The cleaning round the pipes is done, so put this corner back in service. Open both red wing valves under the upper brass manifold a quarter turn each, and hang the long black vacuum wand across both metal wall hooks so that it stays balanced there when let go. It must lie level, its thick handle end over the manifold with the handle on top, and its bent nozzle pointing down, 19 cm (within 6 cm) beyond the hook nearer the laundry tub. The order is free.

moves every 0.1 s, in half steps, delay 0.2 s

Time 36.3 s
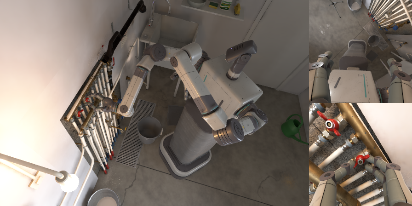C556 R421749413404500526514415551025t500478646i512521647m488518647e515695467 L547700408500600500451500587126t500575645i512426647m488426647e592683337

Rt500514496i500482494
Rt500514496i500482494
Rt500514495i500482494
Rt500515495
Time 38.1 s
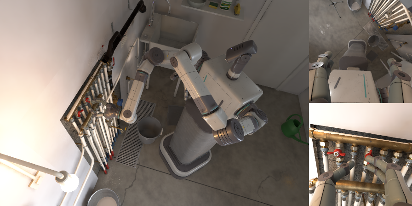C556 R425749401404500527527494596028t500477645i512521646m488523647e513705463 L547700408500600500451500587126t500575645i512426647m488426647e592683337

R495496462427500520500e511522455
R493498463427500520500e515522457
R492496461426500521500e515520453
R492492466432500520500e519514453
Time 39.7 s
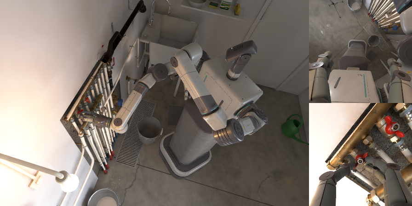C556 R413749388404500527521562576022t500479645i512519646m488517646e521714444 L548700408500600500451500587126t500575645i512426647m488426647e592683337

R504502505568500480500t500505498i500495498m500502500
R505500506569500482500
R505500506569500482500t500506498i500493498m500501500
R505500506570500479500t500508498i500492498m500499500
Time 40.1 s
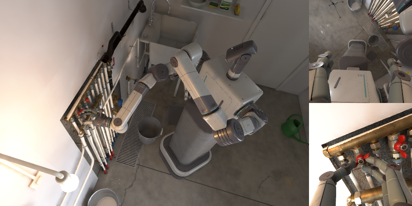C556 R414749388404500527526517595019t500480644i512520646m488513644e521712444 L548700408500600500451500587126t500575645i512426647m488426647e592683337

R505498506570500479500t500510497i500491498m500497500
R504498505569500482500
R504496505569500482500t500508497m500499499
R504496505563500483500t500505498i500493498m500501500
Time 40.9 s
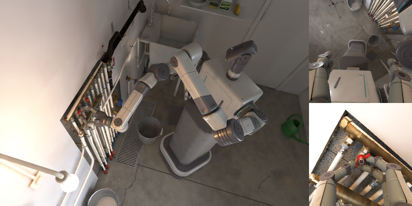C556 R414749389404500527519430568019t500481645i512521646m488513644e522710444 L548700408500600500451500587126t500575645i512426647m488426647e592683337

R504494503522500494500i500494498
R504496503520500495500
R504496503520500495500t500505498i500493498m500499500
R504496503520500495500t500507498i500491498
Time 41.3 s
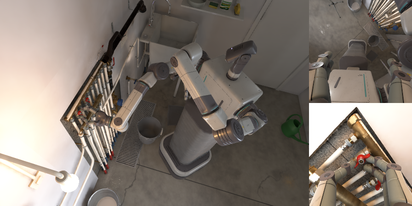C556 R414749390404500526515418555021t500480645i512521646m488515645e521710444 L548700408500600500451500587126t500575645i512426647m488426647e592683337

R504496503520500495500t500509497i500490497m500497499
R502496504518500496500t500510497i500488497m500497499
R503496501500500500500
hold
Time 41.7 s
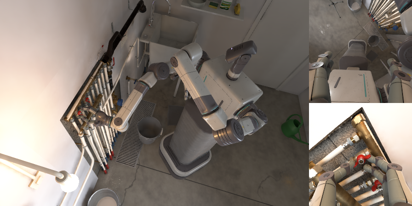C556 R414749390404500527513413547023t500478645i512524647m488513645e522709444 L548700408500600500451500587126t500575645i512426647m488426647e592683337

hold
R504496503
hold
Rt500509497i500488497
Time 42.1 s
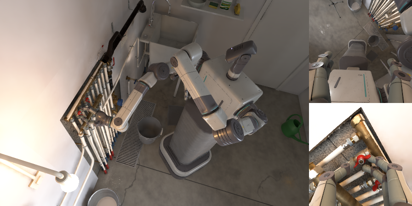C556 R414749390404500527514415550022t500479645i512524647m488512644e522710444 L548700408500600500451500587126t500575645i512426647m488426647e592683337

R504496503502500499500t500504499i500495499
R505496502496500502500t500499500i500501500
R510496502487500504500m500501500
R517496498478500506500t500498500i500502500m500502500
R530494499474500506500i500502500m500503500
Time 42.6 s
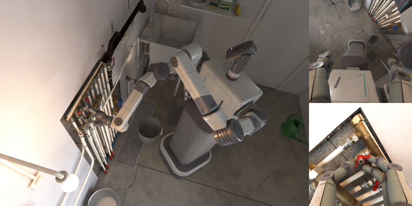C556 R414749390404499527515417553023t500478646i512525647m488512644e521709444 L547700408500600500451500587126t500575645i512426647m488426647e592683337

R544494503472500507500i500501500m500502500
R558494510477500507500i500498500m500506501
R568496516485500505500m500507502
R575496526m500507502
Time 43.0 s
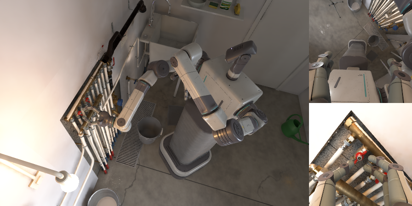C556 R421749390404500527519429568027t500476646i512526647m488514644e521704448 L548700408500600500451500587126t500575645i512426647m488426647e592683337

R577496534498500501500m500505502
R581496538i500499500m500503501
R581496538498502501500
R573496536
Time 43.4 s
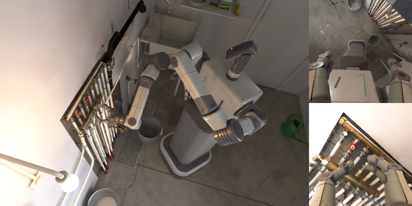C556 R437749395403500526519433572029t500476646i512524647m488521646e521694455 L548700408500600500451500587126t500575645i512426647m488426647e592683337

R564496531m500501500
R547496524
R531498514
R519498506
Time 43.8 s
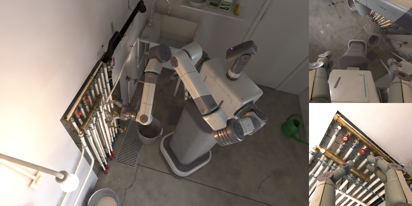C556 R451748402403500526520434572030t500476646i512523647m488523647e521688459 L548700408500600500451500587126t500575645i512426647m488426647e592683337

R511498504
hold
hold
hold
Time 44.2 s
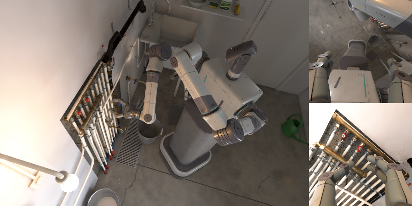C556 R454749404404500526520434572030t500476646i512523647m488523647e522687459 L547700408500600500451500587126t500575645i512426647m488426647e592683337

hold
hold
hold
hold
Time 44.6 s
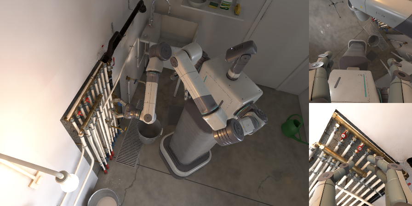C556 R454748404404500527520434572030t500476646i512523647m488523647e522687459 L548700408500600500451500587126t500575645i512426647m488426647e592683337

hold
hold
hold
hold
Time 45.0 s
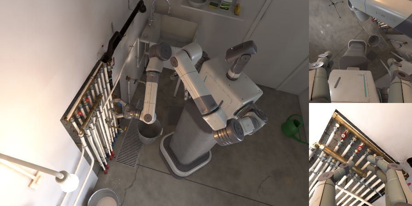C556 R454748404404500527520434572030t500476646i512523647m488523647e522687459 L548700408500600500451500587126t500575645i512426647m488426647e592683337

done
